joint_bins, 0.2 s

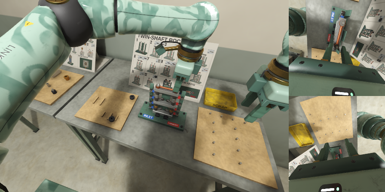R joints 91 46 -69 111 143 -137 31, 444 -210 225, 0 0 -100, -100 7 0, 50. L joints 113 5 -103 75 138 -104 6, 511 1 213, 3 7 -100, 100 -8 3, 28. Torso joints 335. Base. Camera 145 22 522, 66 19 -72, 27 -96 0

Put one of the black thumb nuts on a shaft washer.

128 128 128 128 128 128 128 116 131 128 129 127 132 125 128 64 128 128 128 128
